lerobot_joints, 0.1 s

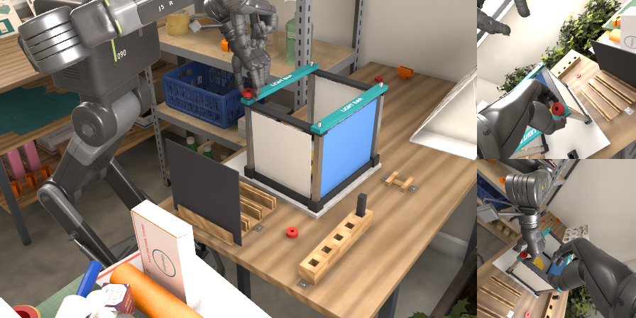R joints 116 38 -93 87 130 -66 -32, 470 -75 1227, 3 9 -100, 16 98 9, 23, tips 15 28 125, 24 66 126, 7 66 126, -10 40 66, -22 39 59. L joints 96 29 -87 119 63 -78 70, 416 7 1069, -1 0 -100, -92 40 1, 20, tips 16 -23 124, 15 -71 125, 6 -44 74, -10 -41 66, -21 -40 59. Torso joints 340. Base. Camera 918 -1007 1629, -39 73 -56, 90 44 -5
{"right_j1.pos": 115.8, "right_j2.pos": 38.4, "right_j3.pos": -92.7, "right_j4.pos": 87.0, "right_j5.pos": 130.0, "right_j6.pos": -66.5, "right_j7.pos": -32.3, "right_grip.pos": 24, "right_thumb_x.pos": 14.5, "right_thumb_y.pos": 27.6, "right_thumb_z.pos": 124.9, "right_index_x.pos": 24.2, "right_index_y.pos": 65.6, "right_index_z.pos": 125.9, "right_middle_x.pos": 6.5, "right_middle_y.pos": 65.6, "right_middle_z.pos": 125.6, "right_ring_x.pos": -9.7, "right_ring_y.pos": 39.9, "right_ring_z.pos": 66.0, "right_little_x.pos": -21.7, "right_little_y.pos": 39.0, "right_little_z.pos": 59.2, "left_j1.pos": 96.4, "left_j2.pos": 28.9, "left_j3.pos": -87.3, "left_j4.pos": 118.9, "left_j5.pos": 63.3, "left_j6.pos": -78.2, "left_j7.pos": 69.8, "left_grip.pos": 21, "left_thumb_x.pos": 15.7, "left_thumb_y.pos": -22.7, "left_thumb_z.pos": 124.3, "left_index_x.pos": 15.0, "left_index_y.pos": -71.3, "left_index_z.pos": 125.5, "left_middle_x.pos": 6.0, "left_middle_y.pos": -43.6, "left_middle_z.pos": 73.6, "left_ring_x.pos": -9.8, "left_ring_y.pos": -40.6, "left_ring_z.pos": 65.6, "left_little_x.pos": -21.1, "left_little_y.pos": -39.6, "left_little_z.pos": 59.3, "t1.pos": 340.2, "forward.pos": 0.0, "left.pos": 0.0, "turn_left.pos": 0.0}

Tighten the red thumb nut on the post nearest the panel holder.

{"right_j1.pos": 115.9, "right_j2.pos": 38.5, "right_j3.pos": -92.7, "right_j4.pos": 87.0, "right_j5.pos": 130.0, "right_j6.pos": -66.5, "right_j7.pos": -32.3, "right_grip.pos": 24, "right_thumb_x.pos": 14.6, "right_thumb_y.pos": 27.4, "right_thumb_z.pos": 124.9, "right_index_x.pos": 24.2, "right_index_y.pos": 65.1, "right_index_z.pos": 125.8, "right_middle_x.pos": 6.5, "right_middle_y.pos": 65.2, "right_middle_z.pos": 125.5, "right_ring_x.pos": -9.7, "right_ring_y.pos": 40.6, "right_ring_z.pos": 65.1, "right_little_x.pos": -21.4, "right_little_y.pos": 39.4, "right_little_z.pos": 58.9, "left_j1.pos": 98.1, "left_j2.pos": 20.7, "left_j3.pos": -88.7, "left_j4.pos": 116.9, "left_j5.pos": 61.6, "left_j6.pos": -95.5, "left_j7.pos": 96.9, "left_grip.pos": 13, "left_thumb_x.pos": 14.7, "left_thumb_y.pos": -27.7, "left_thumb_z.pos": 124.3, "left_index_x.pos": 15.0, "left_index_y.pos": -66.4, "left_index_z.pos": 125.5, "left_middle_x.pos": 6.0, "left_middle_y.pos": -43.2, "left_middle_z.pos": 74.0, "left_ring_x.pos": -9.9, "left_ring_y.pos": -40.6, "left_ring_z.pos": 65.1, "left_little_x.pos": -21.6, "left_little_y.pos": -39.6, "left_little_z.pos": 58.7, "t1.pos": 339.9, "forward.pos": -0.1, "left.pos": 0.1, "turn_left.pos": 0.0}
